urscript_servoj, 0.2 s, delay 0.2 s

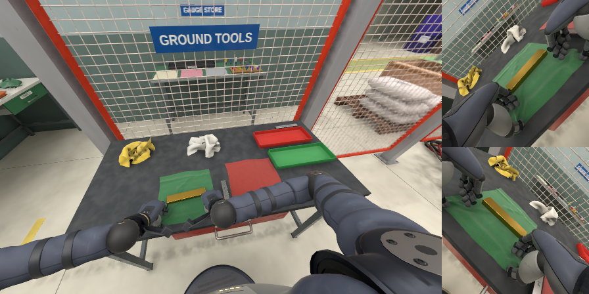R joints 47 31 -92 125 8 -88 85, 382 -38 865, 1 0 -100, 99 15 1, 26, tips 15 26 124, 21 67 125, 4 67 126, -12 68 121, -28 70 110. L joints 58 54 -103 130 10 -64 82, 393 147 866, 2 0 -100, -96 28 -2, 27, tips 14 -25 125, 21 -66 126, 4 -66 126, -12 -67 122, -27 -69 109. Torso joints 765. Base. Head -15 45. Camera 127 -21 1480, 68 -18 -71, -26 -97 0
servoj([0.8175, 0.5460, -1.5986, 2.1744, 0.1483, -1.5349, 1.4832]) # right
rq_move(185) # right
set_thumb([0.015, 0.026, 0.124]) # right
set_index([0.021, 0.067, 0.125]) # right
set_middle([0.004, 0.067, 0.126]) # right
set_ring([-0.012, 0.068, 0.121]) # right
set_little([-0.028, 0.070, 0.110]) # right
servoj([1.0209, 0.9506, -1.7958, 2.2703, 0.1819, -1.1183, 1.4267]) # left
rq_move(184) # left
set_thumb([0.014, -0.025, 0.125]) # left
set_index([0.021, -0.066, 0.126]) # left
set_middle([0.004, -0.066, 0.126]) # left
set_ring([-0.012, -0.067, 0.122]) # left
set_little([-0.027, -0.069, 0.109]) # left
set_torso([0.765])
set_base([0.000, 0.000, 0.0000])
set_head([-0.2603, 0.7859])

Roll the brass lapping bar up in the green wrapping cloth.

servoj([0.8351, 0.5418, -1.6043, 2.1530, 0.1618, -1.5180, 1.4858]) # right
rq_move(220) # right
set_thumb([0.015, 0.031, 0.124]) # right
set_index([0.021, 0.059, 0.125]) # right
set_middle([0.004, 0.058, 0.126]) # right
set_ring([-0.012, 0.062, 0.121]) # right
set_little([-0.028, 0.062, 0.110]) # right
servoj([1.0246, 0.9371, -1.7911, 2.2460, 0.1913, -1.1080, 1.4223]) # left
rq_move(229) # left
set_thumb([0.015, -0.034, 0.125]) # left
set_index([0.021, -0.057, 0.126]) # left
set_middle([0.004, -0.057, 0.126]) # left
set_ring([-0.012, -0.060, 0.122]) # left
set_little([-0.027, -0.062, 0.109]) # left
set_base([0.000, 0.000, -0.0001])
set_head([-0.2588, 0.7867])
